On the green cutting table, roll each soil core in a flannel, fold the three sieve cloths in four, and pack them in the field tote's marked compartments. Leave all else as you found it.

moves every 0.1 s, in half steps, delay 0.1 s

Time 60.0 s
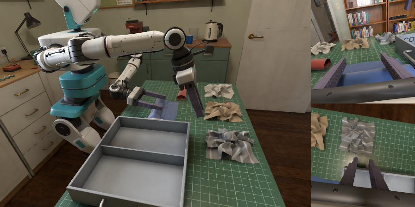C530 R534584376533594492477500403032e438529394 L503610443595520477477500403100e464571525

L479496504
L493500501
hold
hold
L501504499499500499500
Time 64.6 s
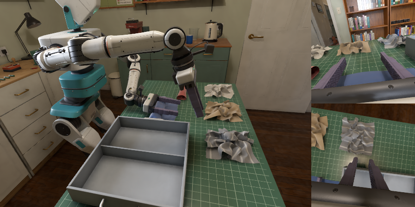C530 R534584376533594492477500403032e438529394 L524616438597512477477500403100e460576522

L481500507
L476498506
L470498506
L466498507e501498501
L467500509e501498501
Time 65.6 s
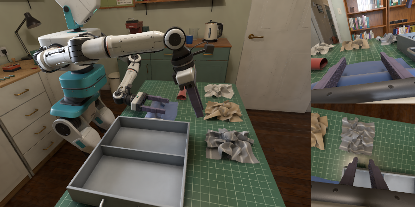C530 R534584376533594492477500403032e438529394 L508615442596512477477500403100e461577524

L464500509
L464502509
L470500506
L473502506
L477502505e493518504
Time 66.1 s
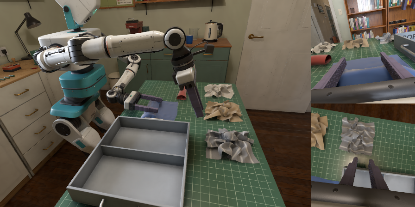C530 R534584376533594492477500403032e438529394 L499614444597512477477500403100e461578524

L483500505e491522505
L487502504
L490502501
hold
hold
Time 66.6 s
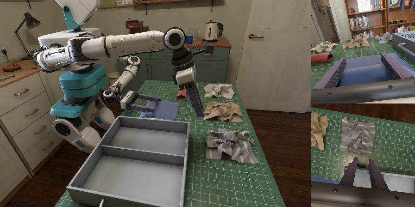C530 R534584376533594492477500403032e438529394 L495614445597512477477500403100e460581525

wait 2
L503504500
L507504499
L513506496
L517506495
L521504494
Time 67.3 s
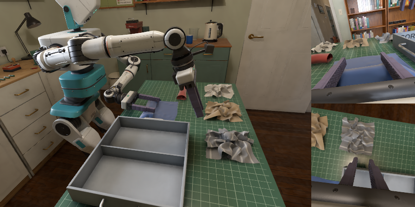C530 R534584376533594492477500403032e438529394 L496614445597512477477500403100e460581525

L524504494
L528504495
L527504494
L529504492
L527502494
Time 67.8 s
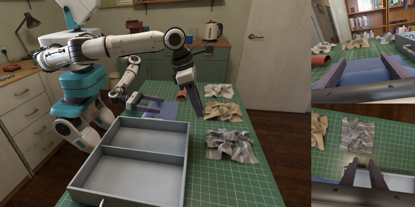C530 R534584376533594492477500403032e438529394 L503615443597512477477500403100e460580526

L527502494
L526502492
L526500492
L524500494
L524502494
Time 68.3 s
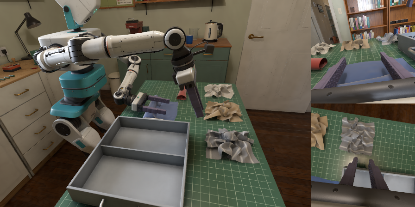C530 R534584376533594492477500403032e438529394 L510615442597512477477500403100e460580525

L521502494
L520500495
L516500496
L510500499
hold
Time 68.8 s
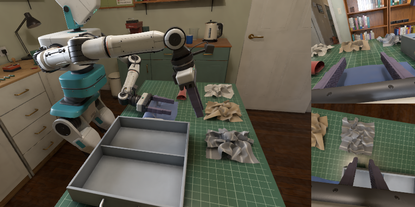C530 R534584376533594492477500403032e438529394 L516615440597512477477500403100e460579525

hold
L500502500
L500500500
L497494500
L491488503
L473486506
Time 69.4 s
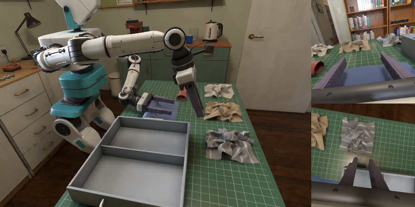C530 R534584376533594492477500403032e438529394 L516615440597512477477500403100e461579525

L454486510
L439490514
L432494518e497504497
L432498518
L440502515
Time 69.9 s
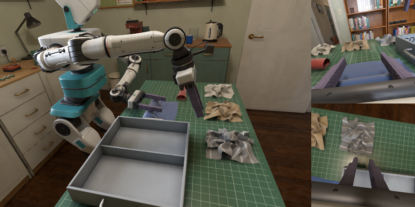C530 R534584376533594492477500403032e438529394 L503612443596513477476500403100e461579526

L462508509
L483512502
L494512500
L499508501
L500506500
